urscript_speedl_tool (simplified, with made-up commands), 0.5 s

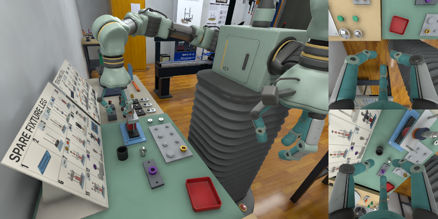R -149 286 481, 0 100 0, 93 1 37, 47, tips 0 -32 146, 27 16 147, -27 16 146. L 231 203 229, 0 100 1, -79 0 61, 36, tips 0 26 146, 22 -13 147, -22 -13 147. Base. Camera 505, 2 51 86, 100 -4 0

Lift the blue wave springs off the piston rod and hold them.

right: speedl(in_tool([0.197, 0.099, -0.006, 0.00, 0.00, 0.00]), a=5)
right: rq_move(170)
right: set_thumb([0.000, 0.000, 0.000])
right: set_index([0.000, 0.000, 0.000])
right: set_middle([0.000, 0.000, 0.000])
left: speedl(in_tool([0.000, 0.001, 0.000, 0.00, 0.00, 0.00]), a=5)
left: rq_move(190)
left: set_thumb([0.000, 0.000, 0.000])
left: set_index([0.000, 0.000, 0.000])
left: set_middle([0.000, 0.000, 0.000])
set_base([0.000, 0.000, 0.000])
